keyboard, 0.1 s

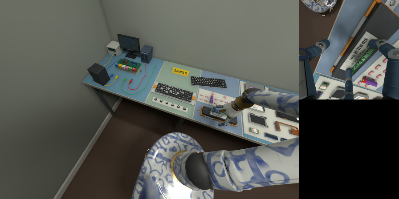R 465 648 271, 1 100 1, 36 -2 93, 92, tips 0 -54 147, 46 27 146, -47 26 146. Camera 691, 0 85 53, 100 0 0

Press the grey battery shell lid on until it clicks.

> f4
